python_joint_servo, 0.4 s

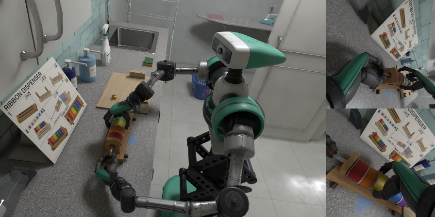R joints 89 4 -78 86 44 -94 76, 520 119 997, 0 0 -100, 100 0 0, 62, tips 15 9 124, 24 86 125, 7 87 125, -10 43 56, -22 42 51. L joints 15 68 -15 90 146 -49 21, 519 292 985, 1 -100 0, -93 -1 37, 15, tips 16 -32 124, 24 -62 125, 6 -62 125, -10 -42 56, -22 -42 51. Torso joints 250. Base. Camera 371 937 1725, -4 -81 -59, -99 -5 13
right.servo_j([1.547, 0.063, -1.354, 1.505, 0.776, -1.632, 1.329])
right.gripper.move(0.062)
right.move_thumb(0.015, 0.009, 0.124)
right.move_index(0.024, 0.086, 0.125)
right.move_middle(0.007, 0.087, 0.125)
right.move_ring(-0.010, 0.043, 0.056)
right.move_little(-0.022, 0.042, 0.051)
left.servo_j([0.259, 1.189, -0.267, 1.567, 2.556, -0.851, 0.358])
left.gripper.move(0.015)
left.move_thumb(0.016, -0.032, 0.124)
left.move_index(0.024, -0.062, 0.125)
left.move_middle(0.006, -0.062, 0.125)
left.move_ring(-0.010, -0.042, 0.056)
left.move_little(-0.022, -0.042, 0.051)
torso.move(0.250)
base.move(0.000, 0.000, 0.000)

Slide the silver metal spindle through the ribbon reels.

right.servo_j([1.556, 0.065, -1.363, 1.505, 0.787, -1.626, 1.334])
right.gripper.move(0.048)
right.move_thumb(0.017, 0.031, 0.122)
right.move_index(0.023, 0.076, 0.125)
right.move_middle(0.006, 0.075, 0.123)
right.move_little(-0.021, 0.041, 0.051)
left.servo_j([0.246, 1.155, -0.241, 1.604, 2.487, -0.827, 0.407])
left.gripper.move(0.000)
left.move_thumb(0.018, -0.057, 0.113)
left.move_index(0.022, -0.049, 0.120)
left.move_middle(0.005, -0.050, 0.119)
left.move_ring(-0.011, -0.042, 0.057)
left.move_little(-0.021, -0.042, 0.051)
